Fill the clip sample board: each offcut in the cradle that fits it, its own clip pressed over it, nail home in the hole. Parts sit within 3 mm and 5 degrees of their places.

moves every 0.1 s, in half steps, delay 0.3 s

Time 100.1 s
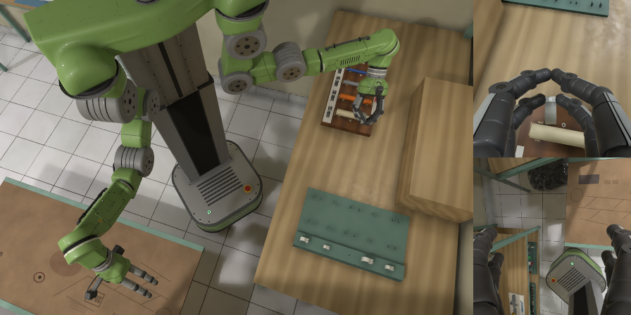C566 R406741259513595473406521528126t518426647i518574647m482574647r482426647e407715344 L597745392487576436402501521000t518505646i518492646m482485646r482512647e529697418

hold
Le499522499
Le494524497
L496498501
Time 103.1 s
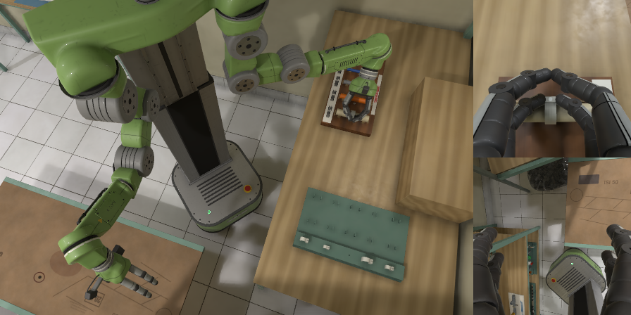C566 R406741259513595473406521528126t518426647i518574647m482574647r482426647e407715344 L592760402477577440406500535000t518505646i518492646m482485646r482512647e532704421

Lt500501500i500501499m500504499r500496498
Lt500508501i500495500m500500499r500502499
Lt500513501i500490501m500497500r500507500
Lt500513501i500489501m500496500r500507500
Lt500507500i500493501r500506500
Lr500503500
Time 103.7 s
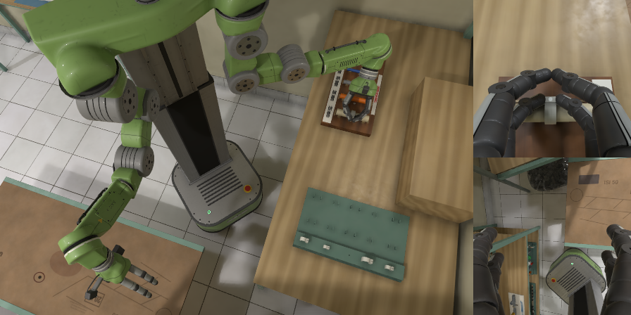C566 R406741259513595473406521528126t518426647i518574647m482574647r482426647e407715344 L592760402477577440406500535000t518506646i518492646m482485647r482512647e532704421

Li500499500r500501500
hold
L499490501501500499500
L497480500
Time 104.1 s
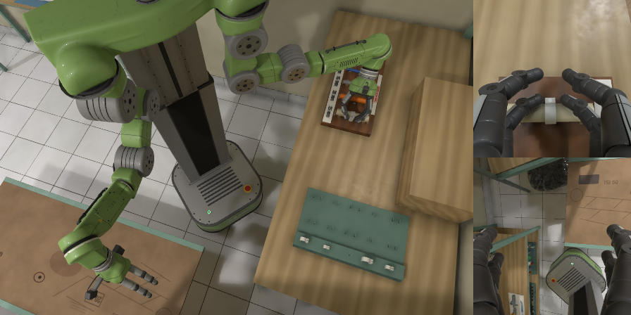C566 R406741259513595473406521528126t518426647i518574647m482574647r482426647e407715344 L592760402477577440406500535021t518519647i518482647m482481646r482519647e532704421

L497480497509498495500
L497490497519498493500
L497496494527500491500
L497498494531500489500
L496498493533498488500
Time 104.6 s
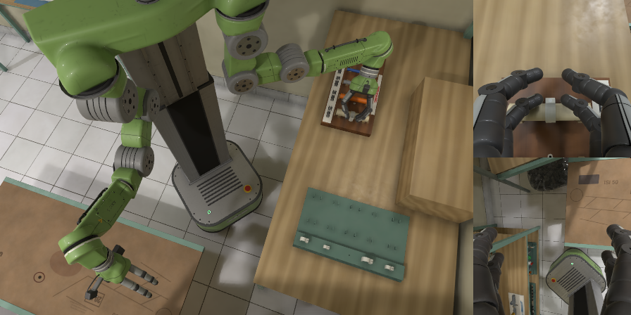C566 R406741259513595473406521528126t518426647i518574647m482574647r482426647e407715344 L592757402479579442406500535021t518519647i518481647m482481647r482519647e531703420

L496498493533498488500
L497498494533500488500
L497500494531500489500
L499500496527498491500
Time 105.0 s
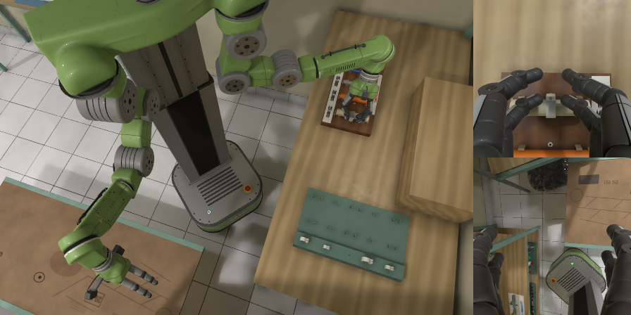C566 R406741259513595473406521528126t518426647i518574647m482574647r482426647e407715344 L592757401485590460406500534021t518519647i518481647m482481647r482519647e525706416

L497500497520498492500
L497500500511500495500
hold
hold
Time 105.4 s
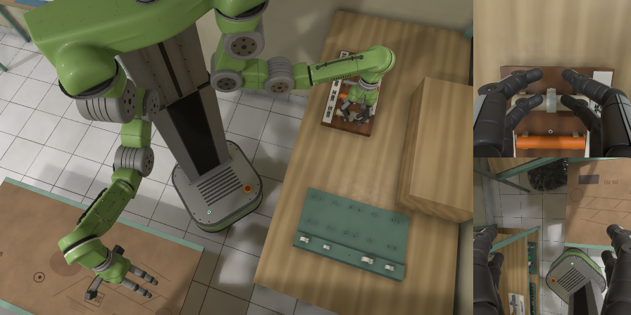C566 R406741259513595473406521528126t518426647i518574647m482574647r482426647e407715344 L592757400493598480406500533021t518519647i518481647m482481647r482519647e520708412

Lt500498500i500502500m500502500r500498500
Lt500495500i500505500m500505500r500495500
Li500505500r500495500
Lt500495500i500505500m500505500r500495500
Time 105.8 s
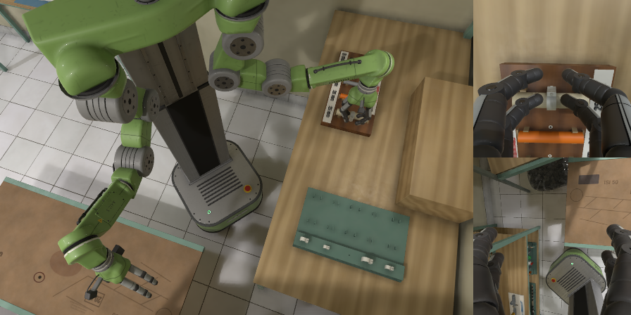C566 R406741259513595473406521528126t518426647i518574647m482574647r482426647e407715344 L592758400495599485406500533021t518519647i518481647m482481647r482519647e519709411

L499498501t500495500i500505500m500505500r500495500
Lt500495500i500505500m500505500r500495500
Lt500495500i500506500m500505500r500494500
Lt500495500i500506500m500505500r500494500
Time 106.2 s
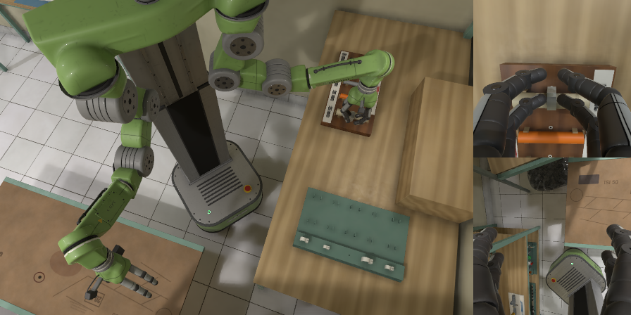C566 R406741259513595473406521528126t518426647i518574647m482574647r482426647e407715344 L592758400495599485406500533010t518513647i518486647m482486647r482514647e519709411

Lt500495500i500506500m500505500r500494500
L499504501499500501500t500498500i500502500m500503500r500498500
L499510501t500493497i500511495m500510496r500489495
L499512501t500494498i500509496m500508497r500492497
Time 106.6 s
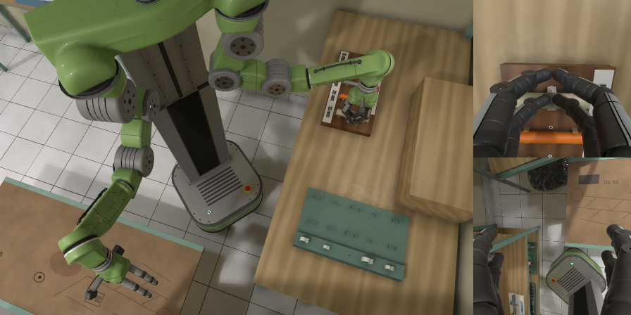C566 R406741259513595473406521528126t518426647i518574647m482574647r482426647e407715344 L592757400495599485406500533000t518507647i518492647m482491647r482508647e519709411

L499512501t500495498i500507497m500506497r500494497
L499512501t500496498
L497516503i500507497
L499520501m500505498
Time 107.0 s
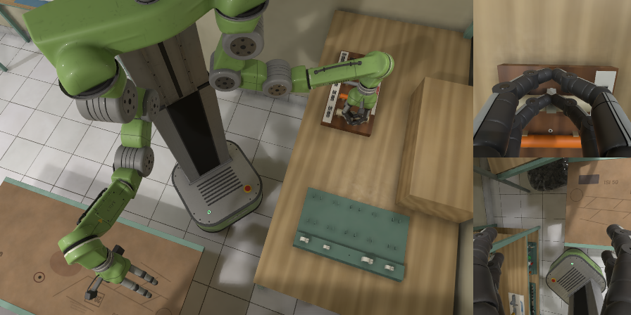C566 R406741259513595473406521528126t518426647i518574647m482574647r482426647e407715344 L592759400494599485406500533000t518505647i518494647m482494647r482506647e519710411

L499524501500500503500i500506497
L500526503t500497498
Lm500504499r500495499
L498518504
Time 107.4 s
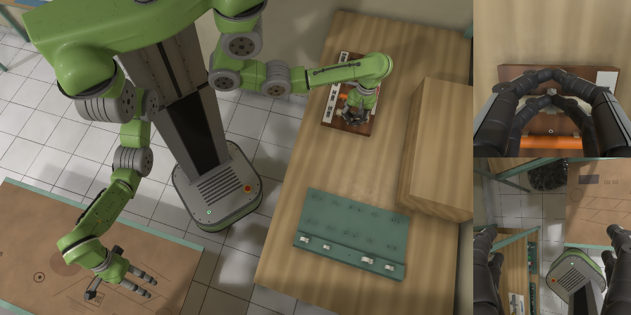C566 R405742259514595473406521528126t518426647i518574647m482574647r482426647e407715344 L592760400496599485406501533000t518506647i518494647m482494646r482506646e519710411

L498510504
L498500504i500505498
L498488504r500496499
L498486504m500504499
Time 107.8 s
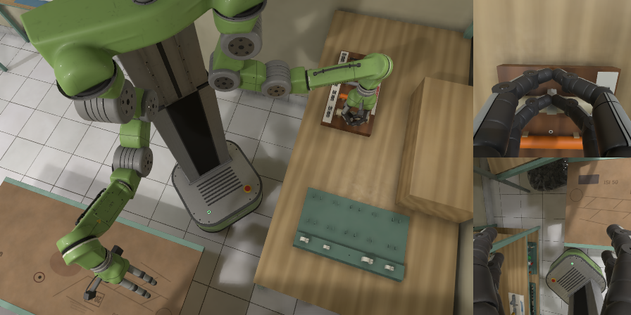C566 R405742259514595473406521528126t518426647i518574647m482574647r482426647e407715344 L592760400495599486406500533000t518506646i518494647m482494645r482506645e520710411

Lm500504498
Lt500497499
L497498500
Li500504498
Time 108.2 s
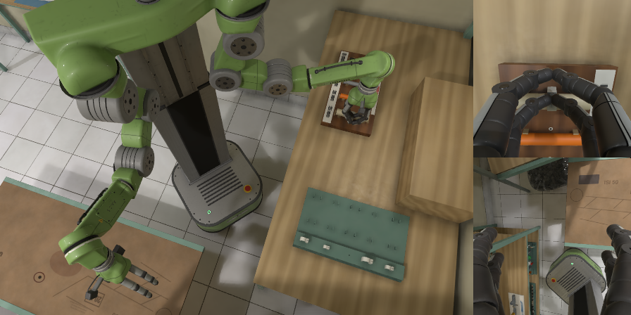C566 R406741259513595473406521528126t518426647i518574647m482574647r482426647e407715344 L592759400494599485406499533000t518506646i518494647m482493646r482506646e520709411

Lt500500499i500501499m500501499r500499499
Lt500507500i500493500m500493500r500507500
Lt500513500i500487500m500488500r500513500
Lt500512501i500487501m500488501r500513501
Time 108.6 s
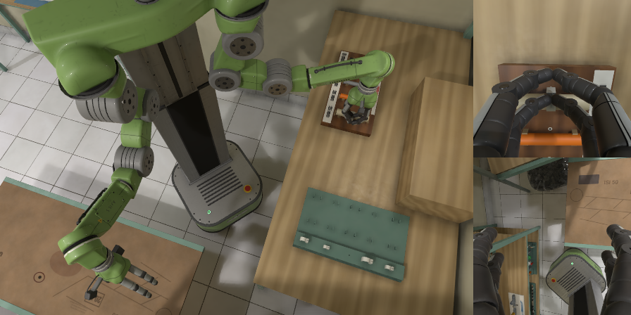C566 R406741259513595473406521528126t518426647i518574647m482574647r482426647e407715344 L592758400494599485406499533000t518506646i518494647m482493646r482506646e520709411

Lt500508500i500491500
Lt500502500
Li500499500m500499500r500501500
hold
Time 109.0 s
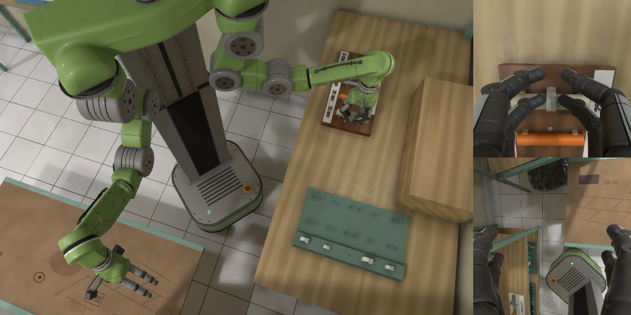C566 R406741259513595473406521528126t518426647i518574647m482574647r482426647e407715344 L592758400494599485406499533020t518518647i518482647m482483646r482517646e520709411

L499504501i500501500
L499512501t500499500m500501500r500499500
L497516500
L499516499
L497512500
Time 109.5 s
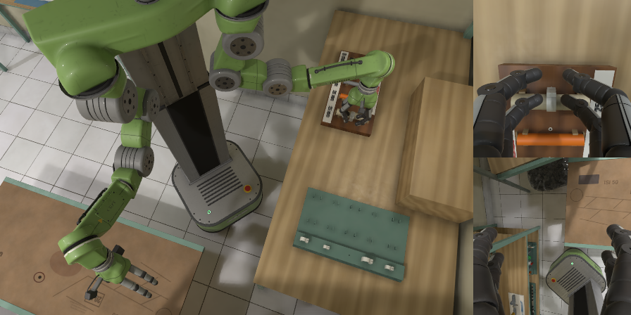C566 R406741259513595473406521528126t518426647i518574647m482574647r482426647e407715344 L592759400494599485406499533023t518519647i518480647m482481647r482519647e520709411

L499504501
hold
hold
Lt500498500i500502500m500501500r500498500
